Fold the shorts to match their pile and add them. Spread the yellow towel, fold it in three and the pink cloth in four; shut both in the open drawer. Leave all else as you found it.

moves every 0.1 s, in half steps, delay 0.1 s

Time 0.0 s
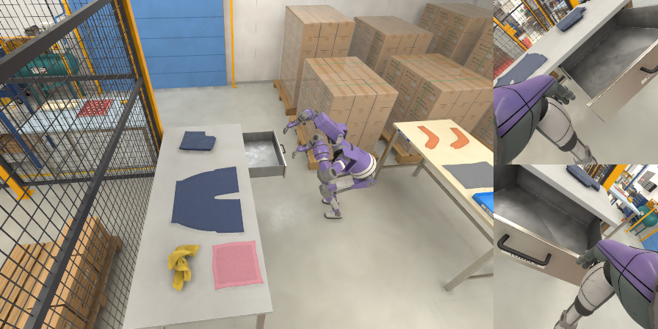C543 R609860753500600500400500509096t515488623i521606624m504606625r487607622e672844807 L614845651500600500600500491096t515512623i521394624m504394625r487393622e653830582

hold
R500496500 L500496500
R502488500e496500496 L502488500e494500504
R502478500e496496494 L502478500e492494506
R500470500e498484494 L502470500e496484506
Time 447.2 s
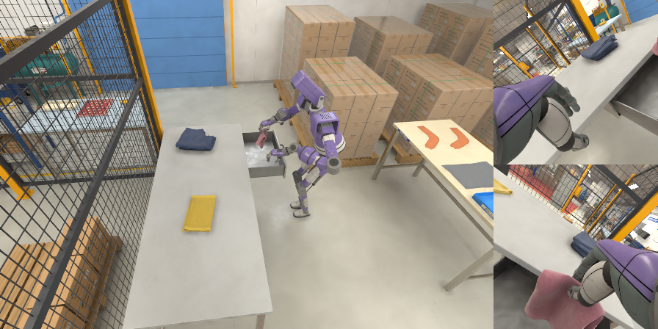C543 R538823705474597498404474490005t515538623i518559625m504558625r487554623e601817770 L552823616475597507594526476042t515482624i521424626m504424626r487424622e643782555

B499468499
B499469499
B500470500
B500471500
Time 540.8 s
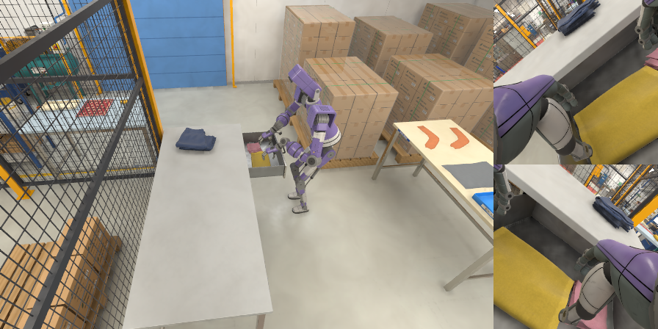C543 R546867722491600499402491483070t515504624i521589625m504589625r487590622e610823794 L552867673490600500600510501070t514495624i521411625m504411625r487410622e633829619

R504474515500498502500t500502500i500499500r500499500 L503470488500504504500
R504478519500498502500m500499500 L504472482500506504500
R503478523500498502500t500503500i500498500m500497500r500498500 L505474478501506504500
R505480523500496502500t500505500i500497500m500498500r500498500 L505476476501506504500
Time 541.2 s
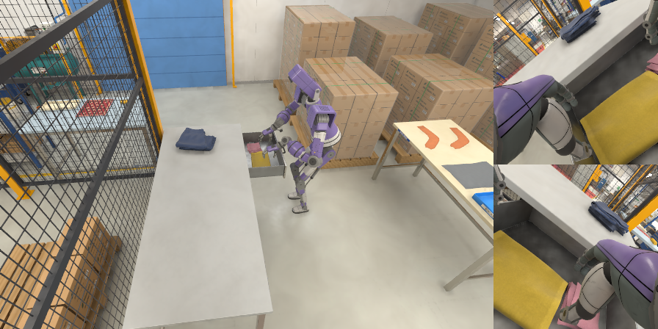C543 R547862726489599498402489481068t515506624i520588625m504589625r487589622e611821798 L552861670487599500599513497070t514495624i521411625m504411625r487410622e634826615

R505484525t500503500m500498500 L505478476500504504500
R505484527500498502500t500504500i500498500r500497500 L505482474500504502500
R505484529500498502500t500509500i500495500m500496500r500496500 L505482472500506502500
R505486527500498502500t500501500i501499500m500499500 L506484470501506504500
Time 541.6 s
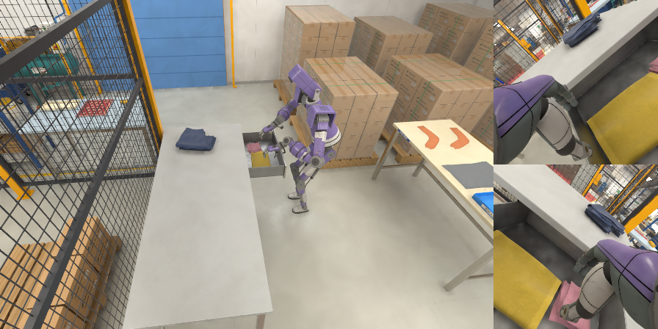C543 R548858732487599498403487479061t515510624i520585625m504586625r487586622e612816805 L553856665485599501599515494070t514495624i521411625m504411625r487410622e636822608

R505488527500498502500t500506500i500496500m500498500r500496500 L506484468501506504500
R505490527t500499500i500498500m500498500r500498500 L506486470500504502500
R505490529500498502500t500502500m500499500r500497500 L506486470500504502500e511464463
R504490531t500509499i500495500m500497500 L506486470501506504500
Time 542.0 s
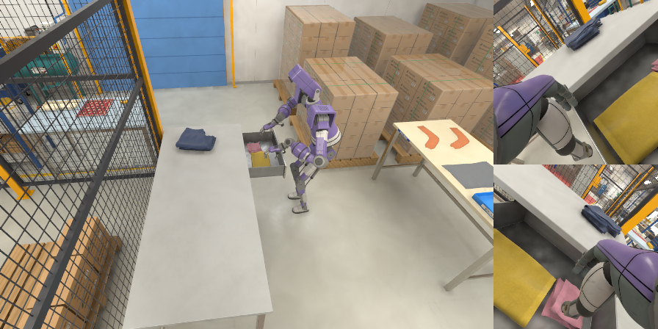C543 R549855738486599498404486478053t515515624i521581625m504584625r488582622e614809811 L555853658482598502598518490070t514495624i521411625m504411625r487410622e639816601

R505490529500498500500t500502500i500496500m500495500r500496500 L506488468501506504500
R505492529500496500500 L506488468500506504500
R506492531t500500501i500499500m500499500r500496500e504452531 L506488468500506502500
R504492531498498502500t501509499i500495500m500499500e503450529 L506488468500504502500
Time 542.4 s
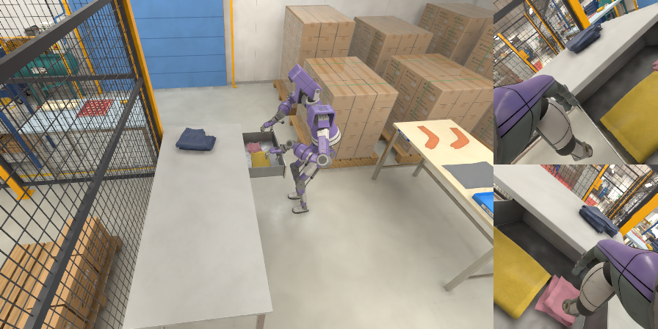C543 R550853744486599497404485476046t515517624i521577625m504579625r488578622e616801817 L556850652480598503597521485070t514495624i521411625m504411625r487410622e642806593

R504494531t500503500i500496500m500495500r500496500 L506490468502504502500
R506494531500498502500m500495500 L506490466501506504500
R507494529t499499500i500498500m500495500r500496500 L506492466500506504500
R504496531500498500500i500499500m499500500 L506492466500506504500
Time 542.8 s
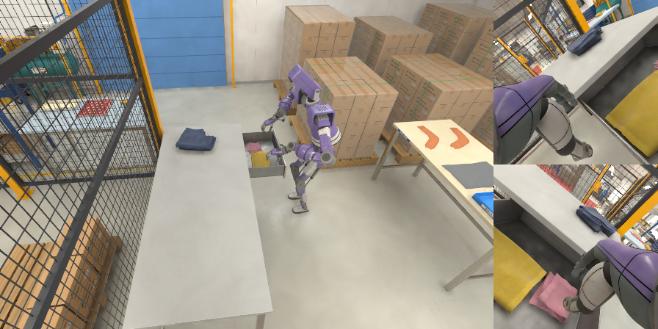C543 R551852751484599496405484474038t515521624i521573625m504575625r488574622e617791823 L557848644477597505595523481070t514495624i521411625m504411625r487410622e645796587

R504496531500498500500t500507499i500496500m500499500r500496500 L506492468
R504496531500498500500t500502500m500496500 L506492468502504502500
R505498529500498500500t501504500m500497500 L506494468502506502500
R502498518t500499501 L502496480500504502500
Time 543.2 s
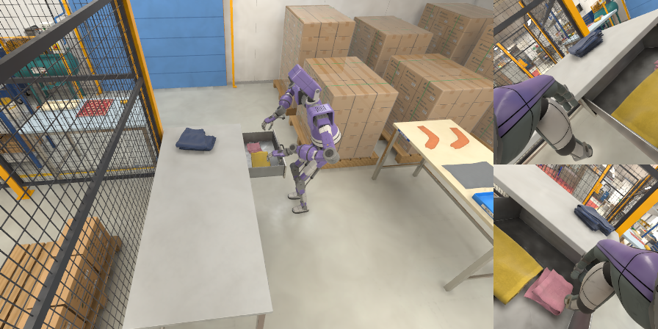C543 R552851757484599496405484473030t515525624i521569625m504572625r488570622e617779827 L558846638475597506594525478070t514495624i521411625m504411625r487410622e647785582

Rt500501500i500498500m500499500
Rt500498500i501500500m500498500
Rt500499500
Ri500501500
hold
R506502501500500504500t500501500i500499500r500499500
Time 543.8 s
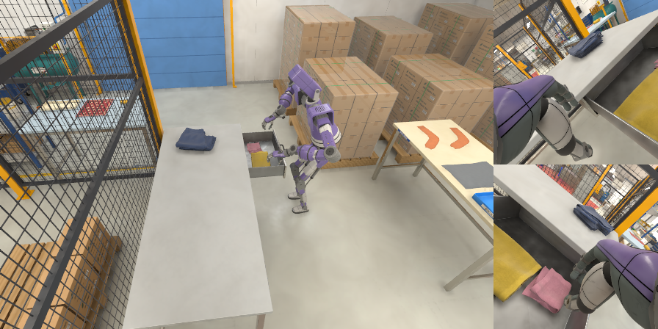C543 R552851759484599496405484473030t515524624i521569625m504569625r488570622e617775828 L558846636475597506594526477070t514495624i521411625m504411625r487410622e647781581

R512504501499500508500t501507498i500496499m500498499
R524506501496502514500t500504500i500496500m500495500r500496500
R536510500496502518500t500503500i500499500m500499500
R548516500493502523500t500506499i500497500m500498500r500495500
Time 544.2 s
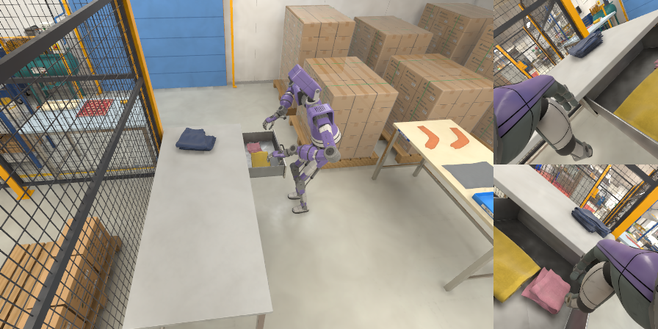C543 R555851759478597495406478473023t516529623i521566625m504567625r488568622e618774828 L558846636475597506594526477070t514495624i521411625m504411625r487410622e647781581

R560522501492504529500t500501500i500497500m500497500r500495500
R566524500492504529500t500502501i500496500m500496500r500494500
R572526501492504529500i500497500m500496500r500495500
R572528501493504525500t500502500i500496500m500495500r500495500
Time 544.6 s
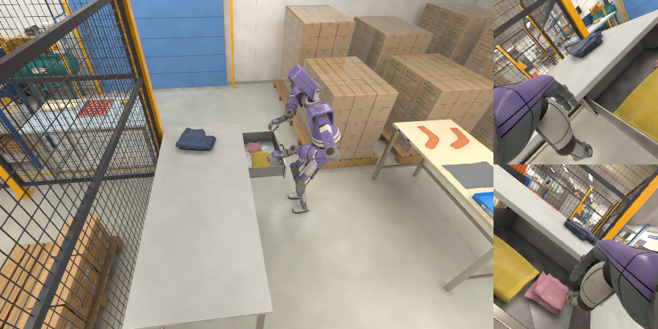C543 R567855759460591490412459477017t515531624i521563625m504564625r488562622e624778828 L558846636475597506594526477070t514495624i521411625m504411625r487410622e647781581

R572528501495504522500t500504500i500496500
R574530501496504520500t500505500i500496500m500495500
R570530503496504518500i500496500m500496500
R559542499499504512500t500501500i500499500m500499500e545540477
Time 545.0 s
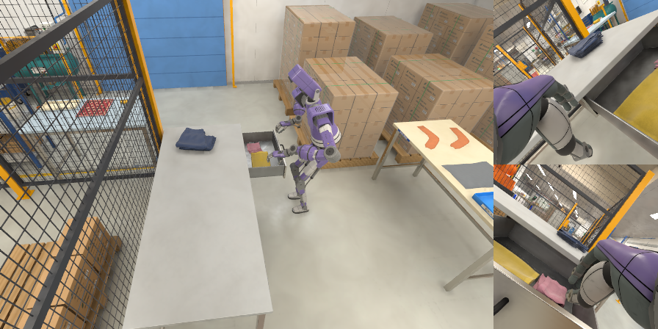C543 R582861759444582488420443482009t515535624i521558625m504559625r488557622e638786825 L558846636475597506594526477070t514495624i521411625m504411625r487410622e647781581

R533558494499502506500t500507498i500496499m500498499
R511568493t500502500i500499500m500499500
R503574492t500505499i500498500
R499570492t501509497i500495498m500497499
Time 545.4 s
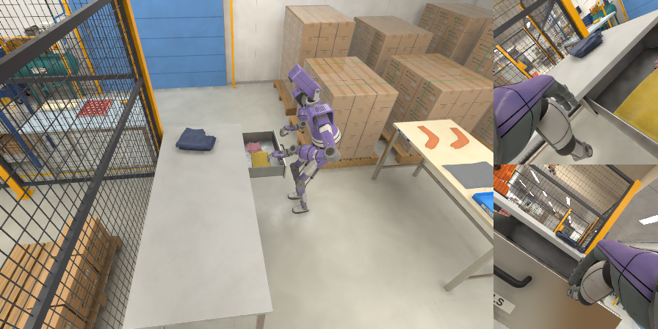C543 R590873758439578488423438485000t516540623i521555625m504556625r488557622e646797819 L558846636475597506594526477070t514495624i521411625m504411625r487410622e647781581

R497564494500500496500t500498500i500501500m500500501
R497550496i500502501m500501501
R499538496
R500522498t500498501
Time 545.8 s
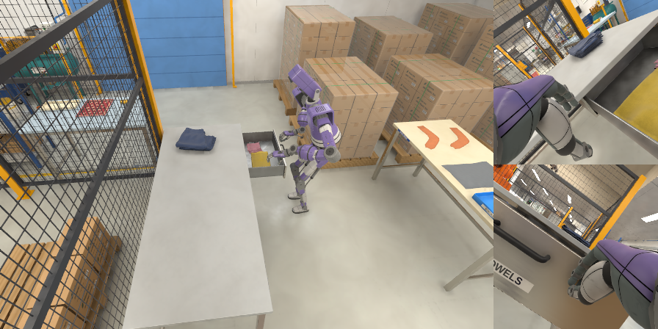C543 R590887757440579488422439484000t515540623i521555625m504555626r488557622e649806812 L558846636475597506594526477070t514495624i521411625m504411625r487410622e647781581

hold
hold
hold
R494500499
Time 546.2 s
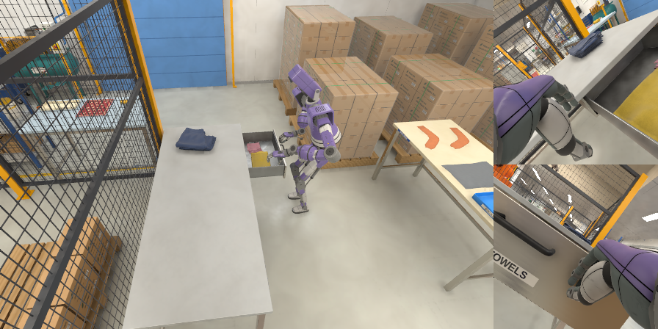C543 R590889757440579488422439484003t515538624i521556626m504556626r488557622e649808811 L558846636475597506594526477070t514495624i521411625m504411625r487410622e647781581

R488500499
R482500498
R478500497
R474500497
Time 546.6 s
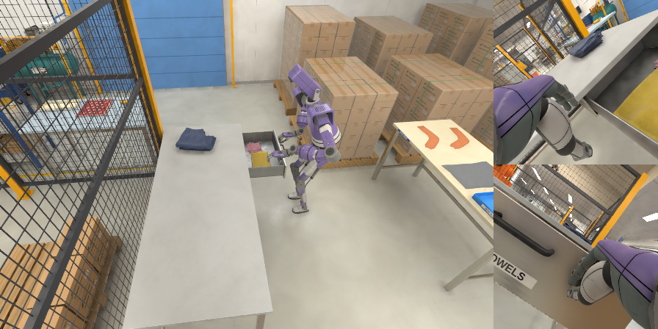C543 R587890756440579488422439484003t515538624i521556626m504556626r488557622e648808811 L558846636475597506594526477070t514495624i521411625m504411625r487410622e647781581

R470500496
R466500496500500502500m500501500
R458500497m500505502
R456502497m500507503
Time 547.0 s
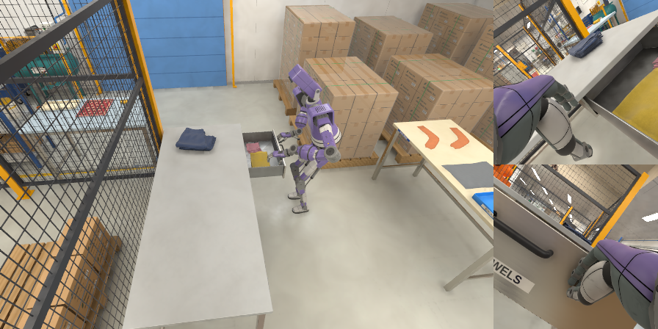C543 R582890756440579488423439485000t515538624i521556626m504550623r488554621e646810810 L559845636475597506594526477070t514495624i521411625m504411625r487410622e647781581

R456502497m500508503
R458502497m500509503r499503501
R458502497500498502500m499510504r499504501
R458500495m499511504
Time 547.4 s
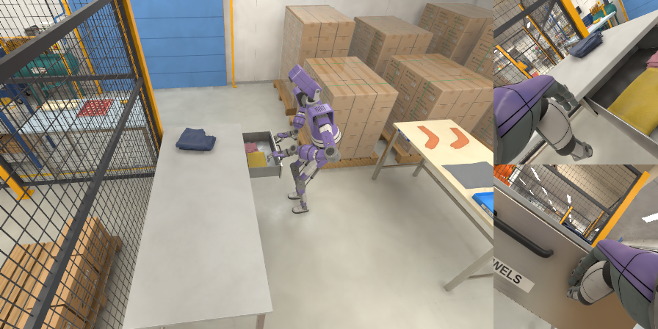C543 R575890755439579488423438485001t515538624i521556626m504551623r488554621e644811809 L558845636475597506594526477070t514495624i521411625m504411625r487410622e647781581

R458500495m499511504
R458500497500500500500m499512504r500504501
R458500497
R458500497m500512504
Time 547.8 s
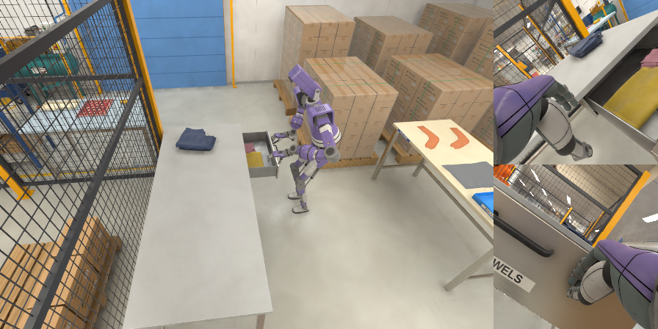C543 R567890754439578488423438485002t515538624i521556626m504553624r487557622e641813808 L558845636475597506594526477070t514495624i521411625m504411625r487410622e647781581

R458498497500500502500m500512504
R458498497r500501500
R458498497m499512505
R458498497
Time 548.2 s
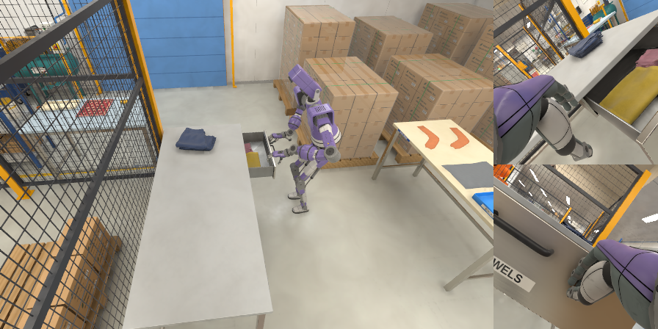C543 R560890753438578488424437485002t515538624i521556626m504554624r488557622e638815807 L558845636475597506594526477070t514495624i521411625m504411625r487410622e647781581

R458498497m499512505
R456498497500500502500m499512504r500499500
R456500497r500498500
R458500497
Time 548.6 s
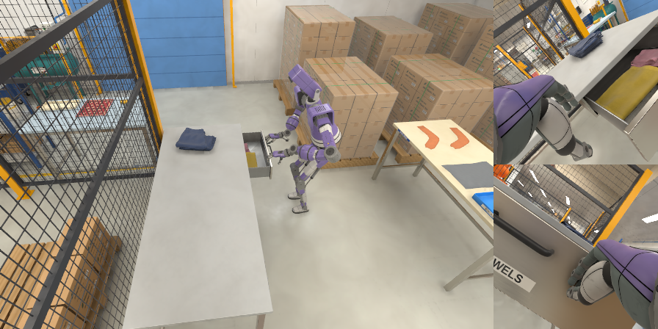C543 R553890752438577488424437485003t515538624i521556626m504555626r487558622e635817805 L558845636475597506594526477070t514495624i521411625m504411625r487410622e647781581

R458498497m500512503
R458498497500500502500
R458500497
R458500497
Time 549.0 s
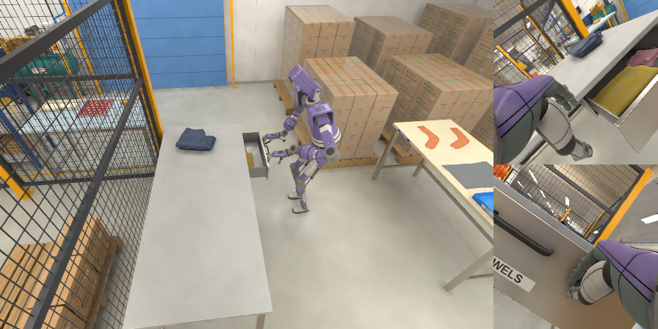C543 R546890752437577488425436485003t515538624i521556626m504555625r488556622e632819803 L558845636475597506594526477070t514495624i521411625m504411625r487410622e647781581

R458498497
R458498497m499511503
R458498495500500502500
R458500497
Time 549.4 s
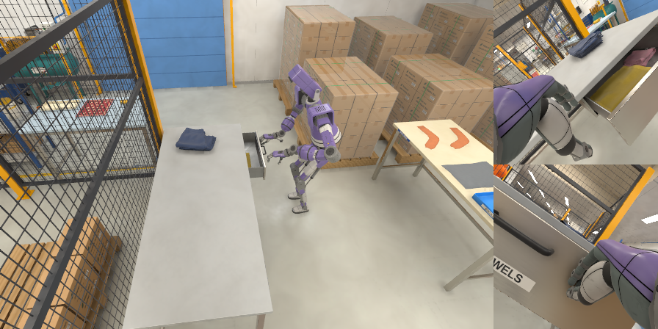C543 R539890751437577488425436485003t515538624i521556626m504555625r488556622e628821801 L558845636475597506594526477070t514495624i521411625m504411625r487410622e647781581

R458500497
R458500497
R460498497
R460498497500500502500
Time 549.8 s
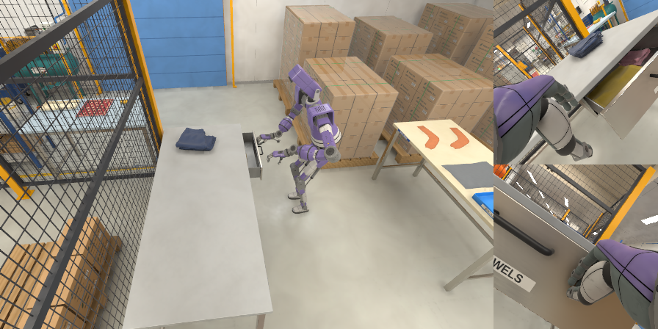C543 R532891750436576488425435485003t515538624i521556626m504556625r488556622e624823798 L558845636475597506594526477070t514495624i521411625m504411625r487410622e647781581

R458500497
R458500497
R458498497
R458498497
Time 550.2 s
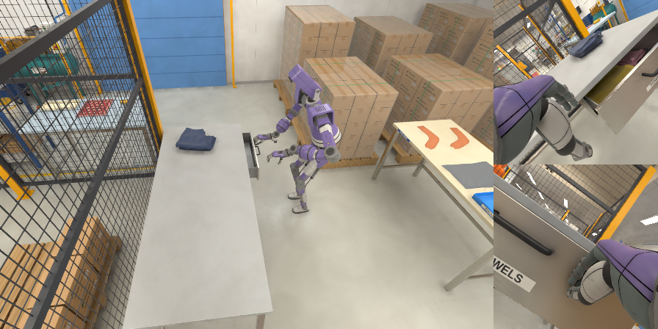C543 R525891749435575487426434486003t515538624i521556626m504556625r488556622e620825796 L558845636475597506594526477070t514495624i521411625m504411625r487410622e647781581

R458500497m499510504
R460500497500500502500
R460500497
R462500497
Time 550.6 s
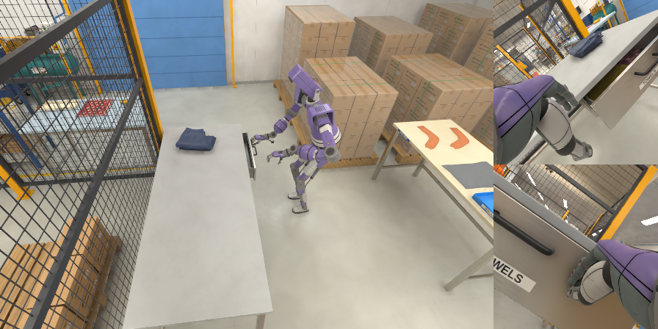C543 R518891748435575487427434486003t515538624i521556626m504557626r488556622e615826793 L558845636475597506594526477070t514495624i521411625m504411625r487410622e647781581

R466500500m500509503
R472500499
R478500499m500508502
hold
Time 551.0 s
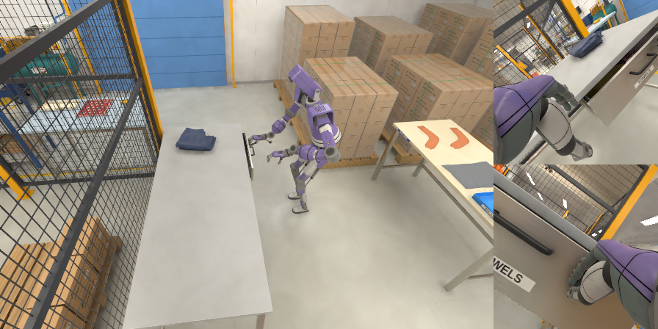C543 R513891748435575487427433486003t515538624i521556626m504557626r488556622e611826790 L558845636475597506594526477070t514495624i521411625m504411625r487410622e647781581

hold
R492500501m499508503
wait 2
R488500501
R484500500500500500500
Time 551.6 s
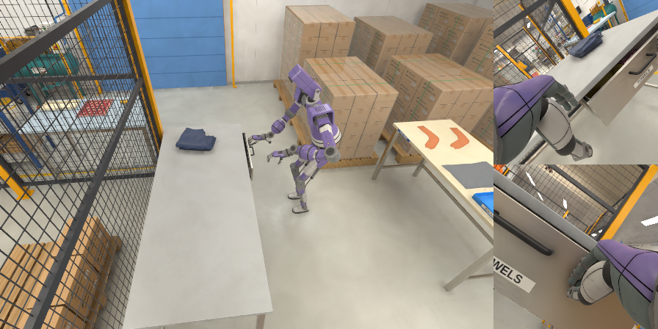C543 R512891748435575487427433486003t515538624i521556626m504555625r488556622e610826790 L558845636475597506594526477070t514495624i521411625m504411625r487410622e647781581

R482500500
R482500500
R482500500
R482500500
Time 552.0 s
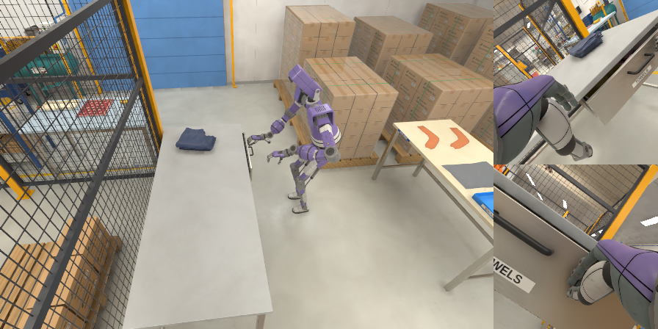C543 R510891747434574487427433486002t515538624i521556626m504555625r488556622e609826789 L558845636475597506594526477070t514495624i521411625m504411625r487410622e647781581

R482500502
R482500502
R482500500500500500500
R482500500
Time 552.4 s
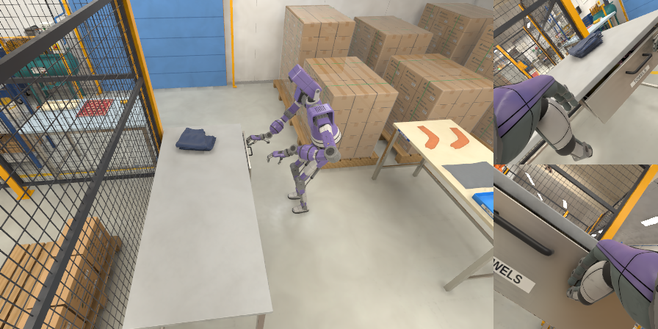C543 R507891747434574487427433486002t515538624i521556626m504555625r488556622e607826788 L558845636475597506594526477070t514495624i521411625m504411625r487410622e647781581

R480500502
R480500502m500510503
R482500502500500500500
R482500500
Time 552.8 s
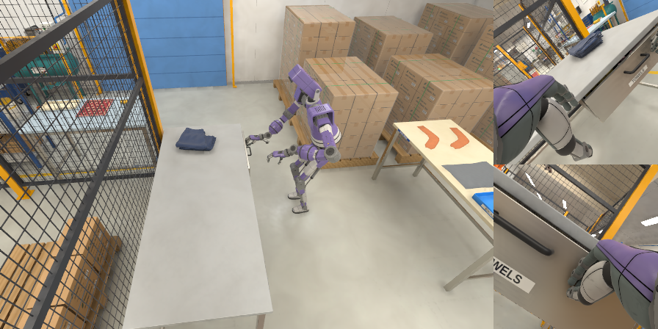C543 R505891747434574487427433486002t515538624i521556626m504555625r488556622e605826787 L558845636475597506594526477070t514495624i521411625m504411625r487410622e647781581

R482500500
R482500500m499510503
R482500500
R482500500
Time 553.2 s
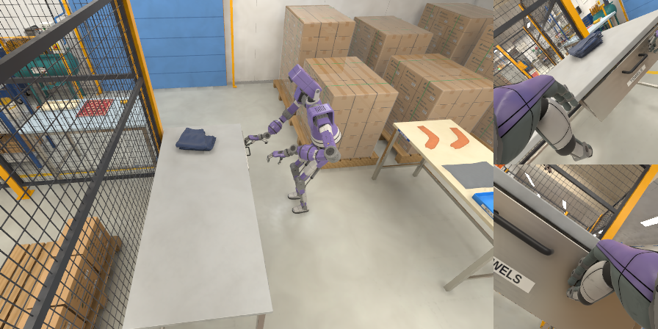C543 R503891747434574487428433486002t515538624i521556626m504555625r488556622e603826785 L558845636475597506594526477070t514495624i521411625m504411625r487410622e647781581

R482500500
R482500500500500500500
R482500500m499510504
R482500502
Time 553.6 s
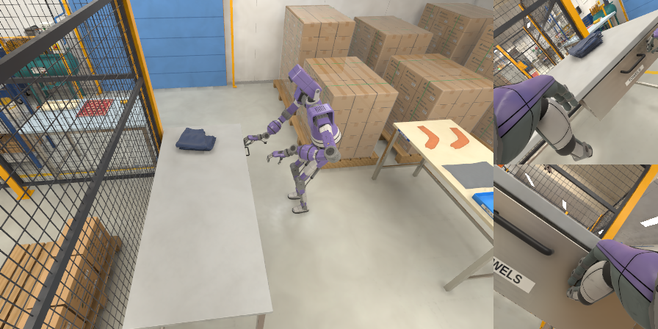C543 R501891747434574487428432486002t515538624i521556626m504555625r488556622e601826784 L558845636475597506594526477070t514495624i521411625m504411625r487410622e647781581

R482500502
R482500500m499510503
R482500500500500500500
R482500502
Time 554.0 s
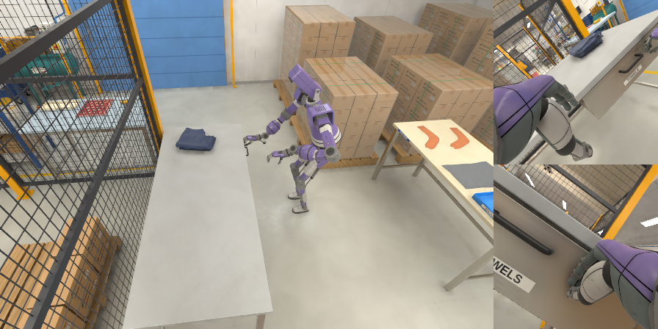C543 R498891746433574487428432486003t515538624i521556626m504556626r488556622e599826783 L558845636475597506594526477070t514495624i521411625m504411625r487410622e647781581

R480500502
R480500502
R498502500500500500500
R500502502
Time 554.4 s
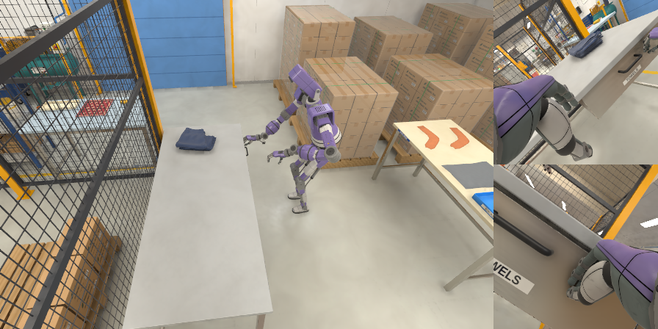C543 R497890746433573487429432485001t515538624i521556626m504553624r488556622e597826781 L559845636475597506594526477070t514495624i521411625m504411625r487410622e647781581

Rm499511504
hold
hold
hold
R500498504500500498500 L500502500
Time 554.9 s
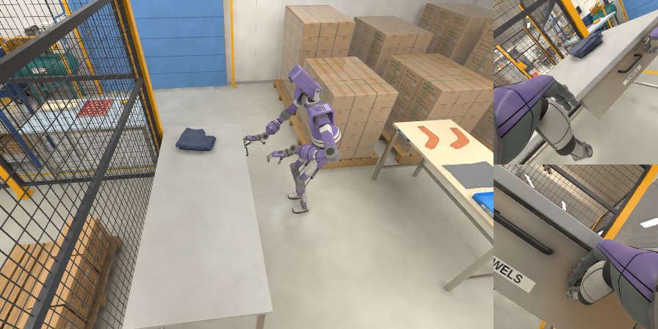C543 R498891746433573487428432486003t515538624i521556626m504556626r488556622e598826782 L558845636475597506594526477070t514495624i521411625m504411625r487410622e647781581

R507498505 L502502500t501502500i500498500m500498500r500498500
R517498506 L504502499500500502500t501503500
R526498505t500499500i500501500r500502500 L506502499501500504500t500502500
R536500504m501497498 L508502499t500503500i500497500m500497500r500497500
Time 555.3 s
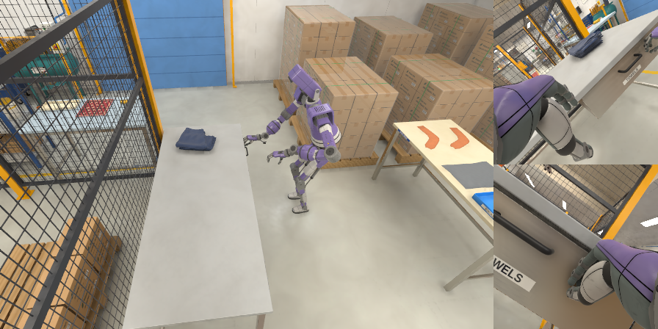C543 R499890747433573487428432486007t515538624i521556626m503564629r488556622e600826784 L559846636474596506594526477073t515497624i521409625m504409625r487409622e648780581

R542498505t500497500i500503500m501495497r500503500 L510502499500500502500t500502500i500498500m500498500r500498500
R541496507500500498500m501494497 L510502499500500504500t500503500i500497500m500497500r500497500
R543496507t500497500i500503500m500498498r500502500 L510504497501500504500
R542496505498500498500r500502500 L508504497501500504500t500503500i500497500m500497500r500497500
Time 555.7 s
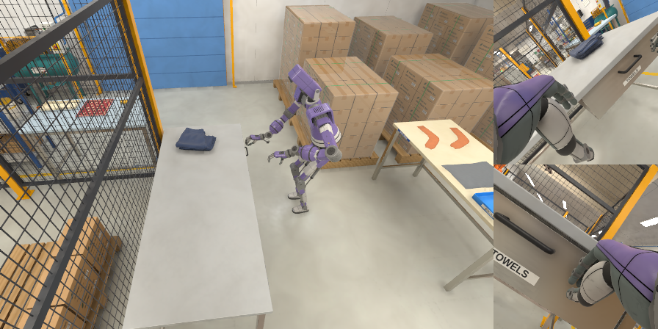C543 R508890748434574487427433485009t515535624i521558626m504561626r488559622e607826789 L561846636472596507593529477078t515500624i521407625m504407625r487406622e650779581

R542496505t500497500i500503500m500502500r500503500 L508504499
R540494505500500498500t500497500i500503500m500503500r500503500 L508504499500500502500t500503500i500497500m500497500r500497500
R539492507 L510504499500498504500
R540492505500498498500t500496500i500504500m500504500r500504500 L510504499501498504500t500503500i500497500m500497500r500497500
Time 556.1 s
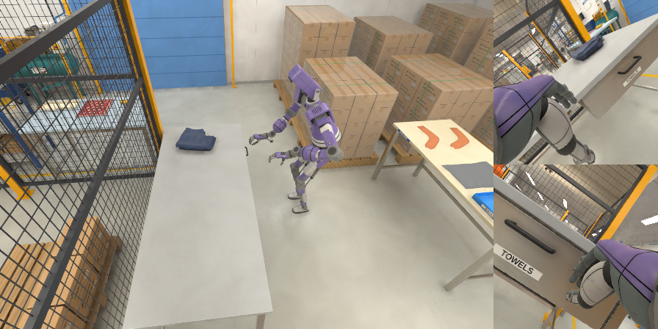C543 R517889749435575487426434486014t515532624i521561626m504561625r487562622e615825794 L563847635470595507592531477084t515503624i521404625m504404625r487403622e652779581

R542492505500498498500t500498500i500502500m500502500r500503500 L510504499501498504500
R542488505500500496500t500494500i500506500m500506500r500506500 L508504497t500502500i500498500m500497500r500497500
R538488505t500498500i500502500m500502500r500502500 L508502499500500502500t500502500i500498500
R540488505500500496500t500493500i500507500m500507500r500506500 L508504499500498504500t500502500m500498500r500498500
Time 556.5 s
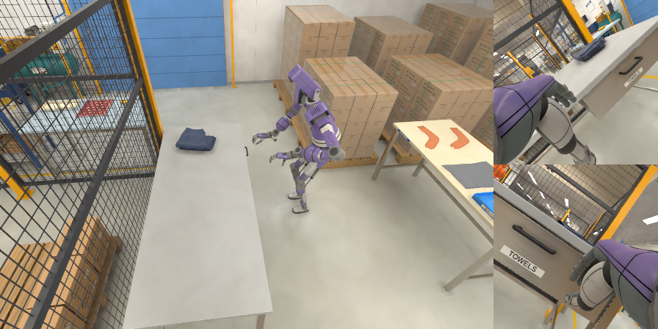C543 R526887750437576487425436485021t515529624i521565626m504565625r487566622e621823799 L565848635467594507592534479091t515506624i521400625m504401625r487400622e655780582

R537486507500500496500t500498500i500502500m500502500r500502500 L508504499501498504500i500499500m500498500r500498500
R537482507500500496500t500493500i500507500m500506500r500507500 L510504499502498502500t500501500i500499500m500498500
R538484505500500496500t500498500i500502500m500501500r500502500 L508502499500498502500t500502500i500498500m500498500r500498500
R538482505500500496500t500493500i500506500m500506500r500506500 L508504501500498504500m500498500
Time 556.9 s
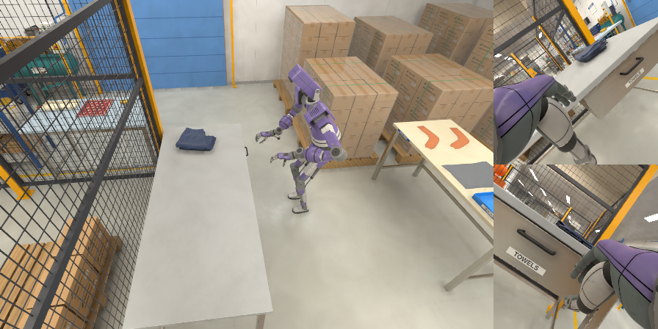C543 R535884752439578487423438485032t515524624i521571626m504571625r487571622e627819804 L566849635465593508591536480095t515508624i521398625m504398625r487398622e659782583

R535482506500500496500t500498500i500501500m500502500r500501500 L508504501501498504500t500501500i500499500m500498500r500498499
R536480504500500496500t500493500i500506500m500507500r500506500 L508504499502496502500t500501500
R536480504503500494500t500498500i500501500m500502500r500502500 L508504499500496502500t500501500i500499500m500498500r500498500
R536480504503500494500t500493500i500507500m500506500r500507500 L508502501500498504500t500501500
